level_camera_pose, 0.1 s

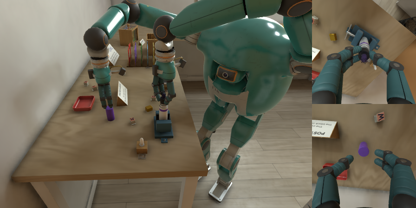R -192 404 595, 0 100 0, 26 0 -97, 47, tips 0 -33 146, 12 32 147, -12 32 147. L 28 360 541, 0 100 0, 50 0 -87, 14, tips 0 18 145, 12 -13 146, -12 -14 146. Base. Camera 501, 0 58 82, 100 0 0
R452601399500600500526500403047t500500500i500500500m500500500 L507590385500600500550500413014t500500500i500500500m500500500 B500500500

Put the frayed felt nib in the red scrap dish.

R452601399500600500526500403048 L507590386500600500564500423000t500484493i500512495m500512495
